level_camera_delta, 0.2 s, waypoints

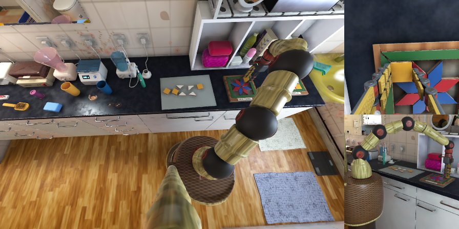R 611 764 605, 0 100 0, 7 0 -100, 44. Camera 813, 0 93 36, 100 0 0

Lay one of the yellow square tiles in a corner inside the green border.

R500503500500500500510
